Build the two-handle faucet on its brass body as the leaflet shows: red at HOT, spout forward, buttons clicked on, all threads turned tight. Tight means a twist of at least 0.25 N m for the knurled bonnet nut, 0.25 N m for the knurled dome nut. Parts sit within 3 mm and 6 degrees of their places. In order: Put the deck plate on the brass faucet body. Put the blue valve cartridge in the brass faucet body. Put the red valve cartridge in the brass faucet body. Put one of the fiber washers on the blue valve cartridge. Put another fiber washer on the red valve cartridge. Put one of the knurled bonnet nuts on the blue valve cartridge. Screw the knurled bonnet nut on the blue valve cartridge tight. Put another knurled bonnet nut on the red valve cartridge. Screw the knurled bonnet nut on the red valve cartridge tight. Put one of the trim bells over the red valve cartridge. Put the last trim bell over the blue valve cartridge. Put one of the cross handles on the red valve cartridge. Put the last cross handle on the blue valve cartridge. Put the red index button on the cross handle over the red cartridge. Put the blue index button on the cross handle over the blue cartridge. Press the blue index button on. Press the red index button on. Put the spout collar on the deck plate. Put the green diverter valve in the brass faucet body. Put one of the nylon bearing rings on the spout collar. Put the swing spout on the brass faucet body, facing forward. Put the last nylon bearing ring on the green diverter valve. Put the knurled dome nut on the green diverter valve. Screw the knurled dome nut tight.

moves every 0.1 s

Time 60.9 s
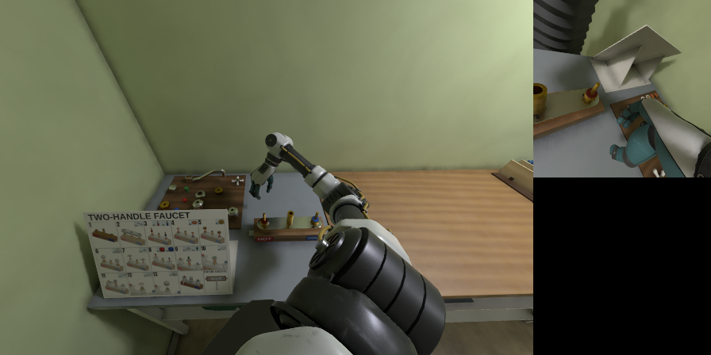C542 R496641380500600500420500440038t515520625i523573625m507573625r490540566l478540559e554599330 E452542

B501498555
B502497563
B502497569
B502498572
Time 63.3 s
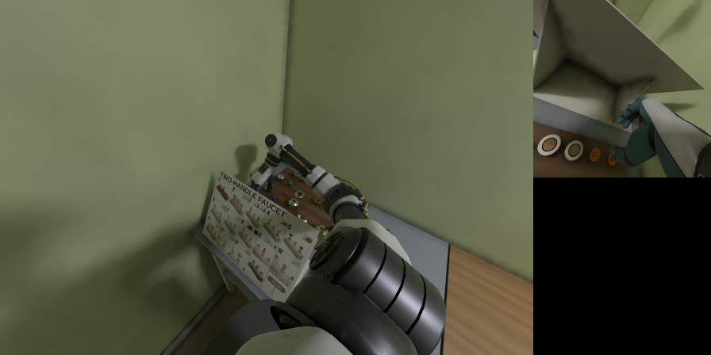C542 R496641381500600501420500440038t515520625i523573625m507573625r490540566l478540559e554599331 E452542

hold
hold
hold
hold
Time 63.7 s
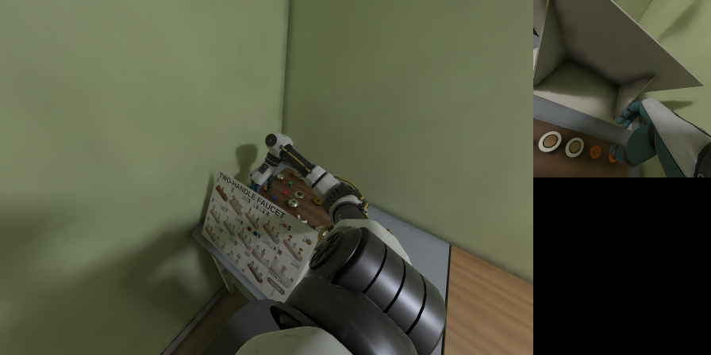C542 R496641380500600500420500440038t515520625i523573625m507573625r490540566l478540559e554599330 E452542

R502502500500506500500
R505509504500513500500
R508520507500520500500
R509529508500524500500
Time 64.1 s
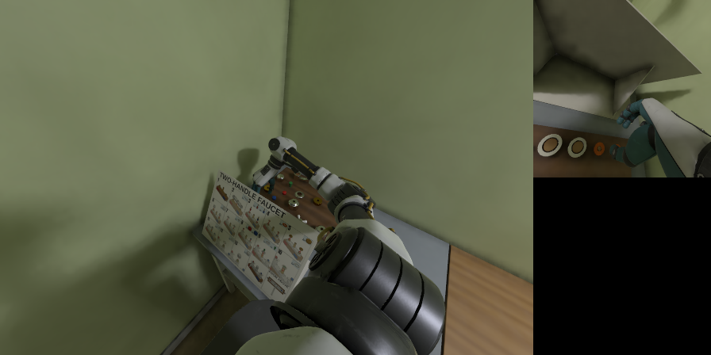C542 R498646382500600500411500455038t515520625i523573625m507573625r490540566l478540559e559598328 E452542

R507529506501519500500
R504522502501511500500
R501512500
hold
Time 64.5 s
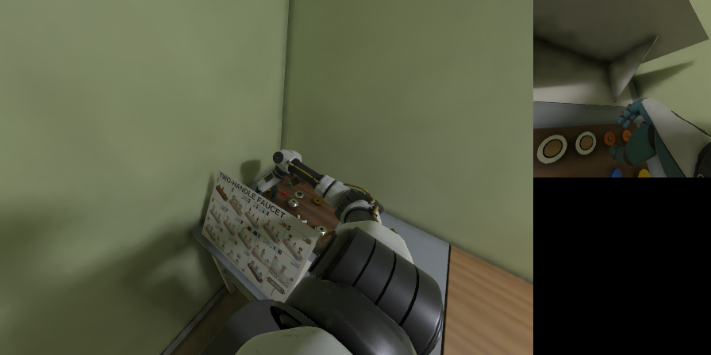C542 R500657384500600500403500474038t515520625i523573625m507573625r490540566l478540559e562600325 E452542

hold
hold
hold
R499506499
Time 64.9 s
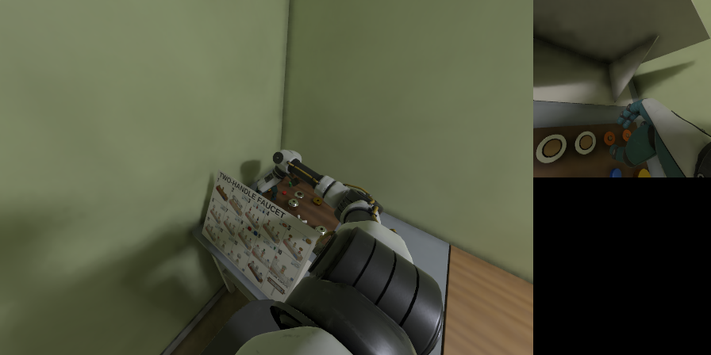C542 R500657384500600500404500473038t515520625i523573625m507573625r490540566l478540559e562600325 E452542

R498514499
R498517499
R499516500
R499513500
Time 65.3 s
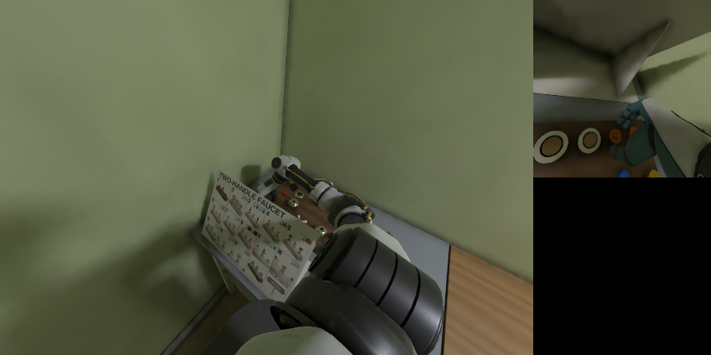C542 R500665384500600500404500473038t515520625i523573625m507573625r490540566l478540559e558604324 E452542

R499509498
R500504498
hold
R500498499
Rt500506500i500495500m500495500
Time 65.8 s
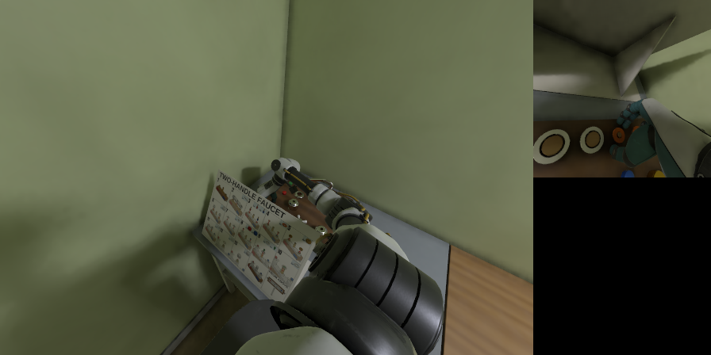C542 R500667384500600500404500473038t515520625i523573625m507573625r490540566l478540559e556606323 E452542

Ri500490500
Rt500506500i500496500m500495500
Rt500505500i500495500m500495500
Rt500501500i501500500m500499500
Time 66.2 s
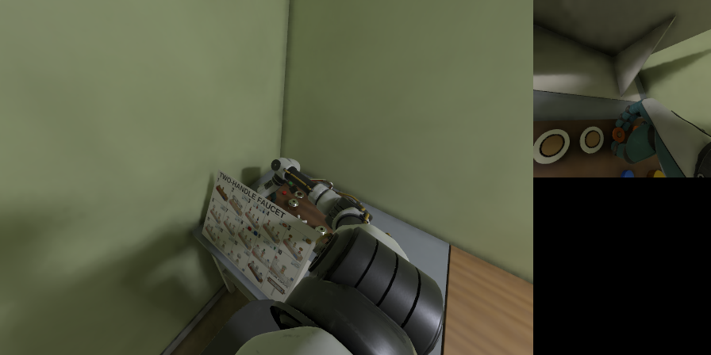C542 R500667384500600500404500473025t515527625i523566625m507567625r490540566l478540559e556606323 E452542

Rt500505499i500496500m500498499r500500499l501500499
Rt501508498i499495499m500497499r500500497l501500497
hold
Rt501508498i499495499m500496499r500500497
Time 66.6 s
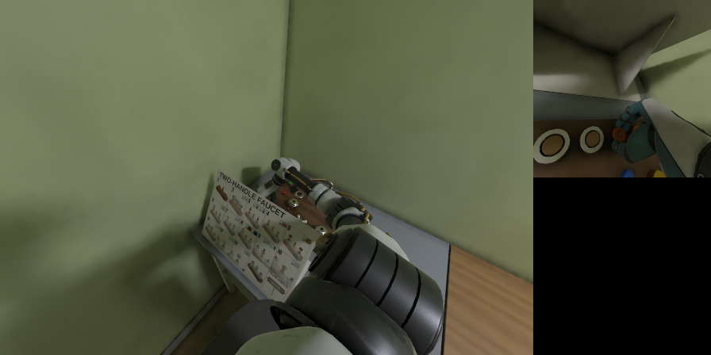C542 R500667384500600500404500473021t515529624i524565626m507565625r490540564l479540557e556606323 E452542

R499493499t501508498r500500497l500500498
R499488499t501507499m500498500l500500498
R500485498t501506499i500496499m500499500r500500497l500500498
R500484498l500501498
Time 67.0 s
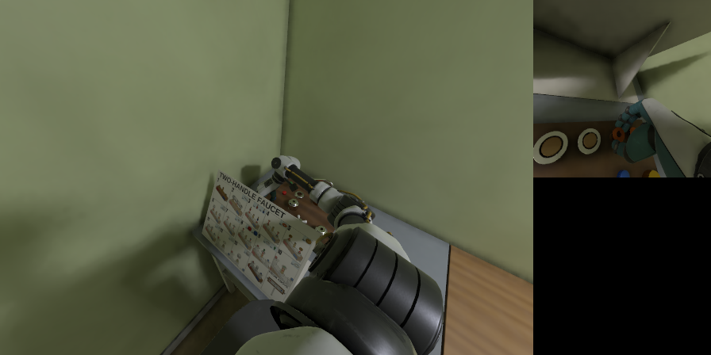C542 R500663384500600500404500473021t515529624i524565626m507565625r490540561l479540555e558604324 E452542

R498476496500499501500r500501498
R495467493500497501500t500505499
R492461488500494500500r500502500
R490460484499493500500t501504499
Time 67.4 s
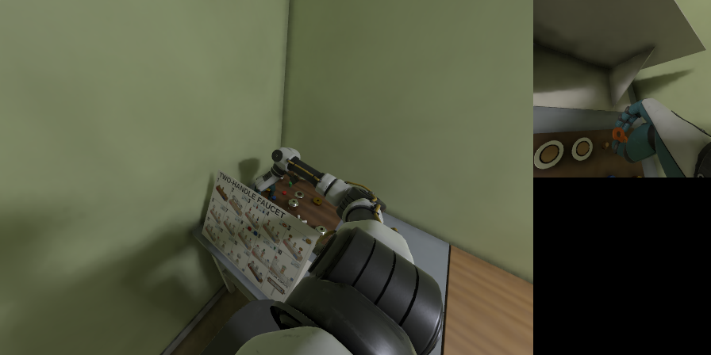C542 R498651382500600501405500469021t514529625i524564626m507565625r490541559l479541553e564597326 E452542

R491468486499494500500i499497499l500500501
R493479490500495500500t501505499
R496490494
Ri500496499
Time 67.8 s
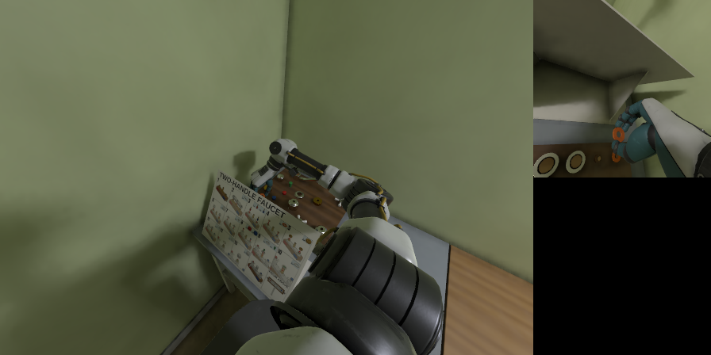C542 R495641377500600500407500462021t515529624i524565625m507564625r490542559l478541554e566592328 E452542

hold
hold
hold
B500501493
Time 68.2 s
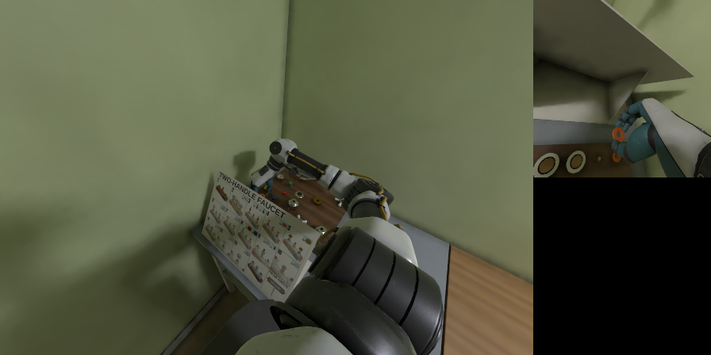C542 R495641377500600500407500462021t515529624i524564625m507564625r490542559l478541554e566592327 E452542

B499504482
B498506469
B497509456
B496511446
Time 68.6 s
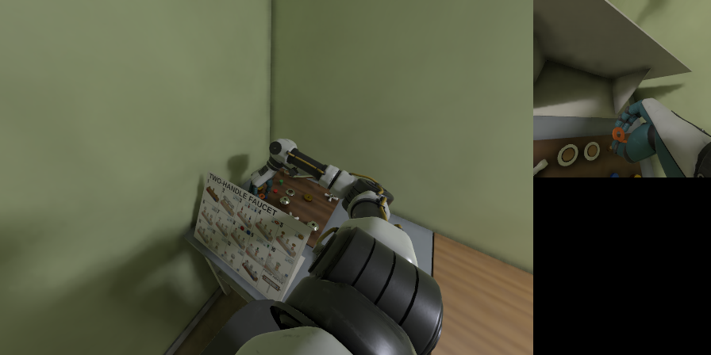C542 R495641377500600500407500462021t515529624i524564625m507564625r490542559l478541554e566592327 E452542

B496513438
B496514432
B496514428
B495514425
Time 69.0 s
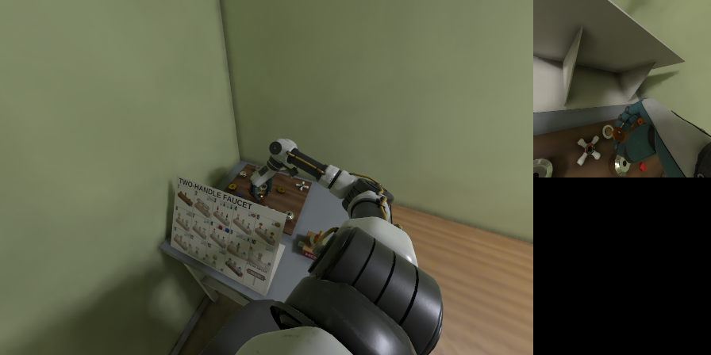C542 R495641377499600500407500462021t515529624i524564625m507564625r490542559l478541554e566592328 E452542

B495515426
B496515429
B496513435
B496511442
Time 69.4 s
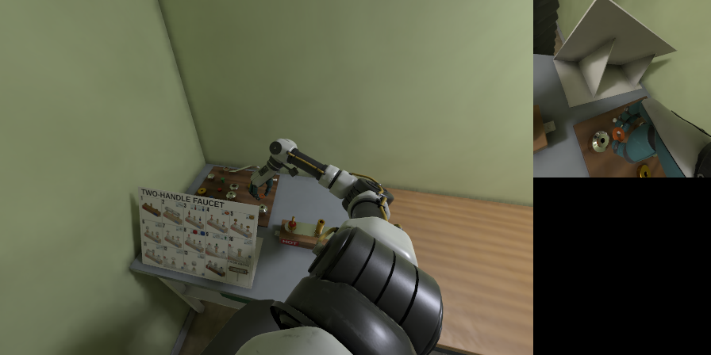C542 R495641377499600500407499462021t515529624i524564625m507564625r490542559l478541554e566592328 E452542

B497510451
B498508463
R499499500500500499500 B498505476
B499502489
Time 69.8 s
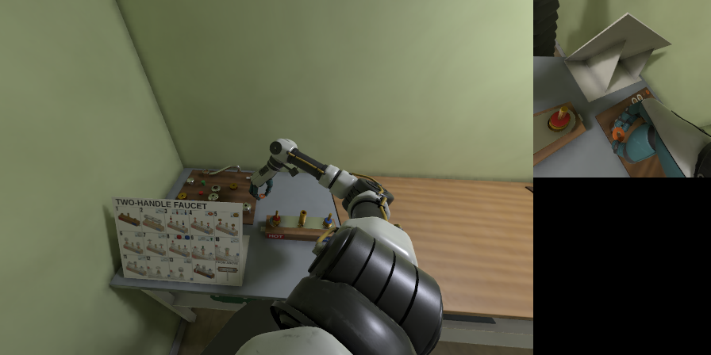C542 R495641378500600500407500462021t515529624i524564625m507564625r490542559l478541554e566592328 E452542

R499499500 B501500493
B502499486
B503498473
B504497461
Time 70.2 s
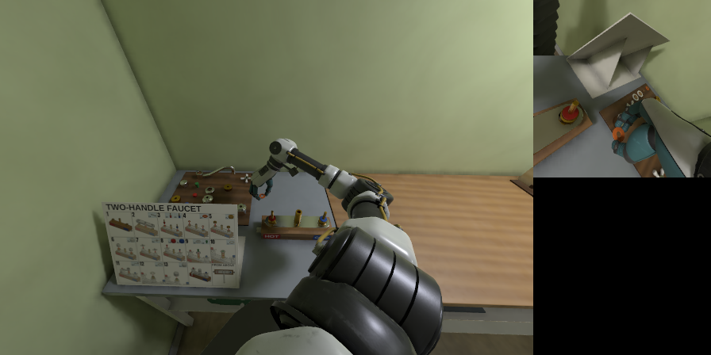C542 R495641377500600500407500462021t515529624i524564625m507564625r490542559l478541554e566592327 E452542

Rt502505499m499498499 B505496449
B505496440
B506495434
B507494429
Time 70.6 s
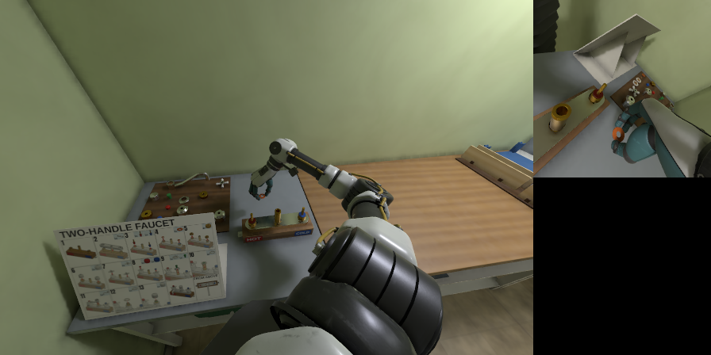C542 R495641377500600500407500462021t516528625i524564625m506564625r490542559l478541554e566592328 E452542

Rt501506499i499496499l501500499 B507494426
Rr500500499 B507495425
B507495429
B506495433
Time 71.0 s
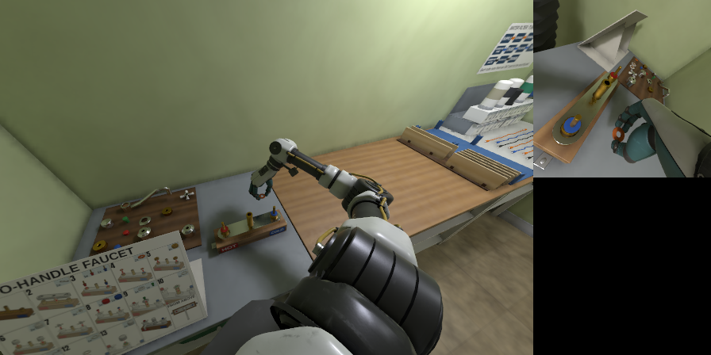C542 R495641377500600500407500462020t516529625i524565626m506564625r490542559l479541553e566592327 E452542

B505496439
B505497449
Rt500505499m501500500 B504497459
B503498472
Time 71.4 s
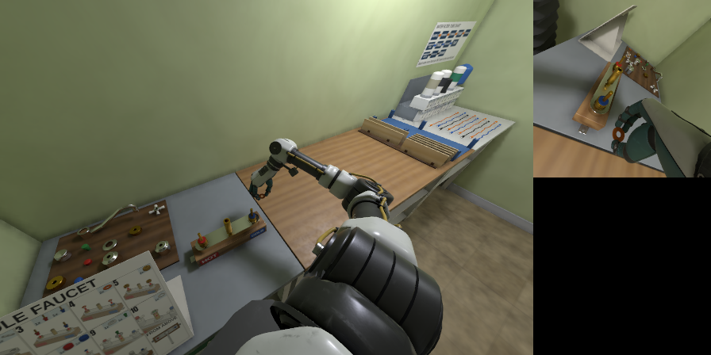C542 R495641377500600500407500462020t516529625i524564625m506564625r490542559l479541553e566592328 E452542

Rr500500501l500500501 B502499485
hold
hold
R496491493500497500500 B500500500
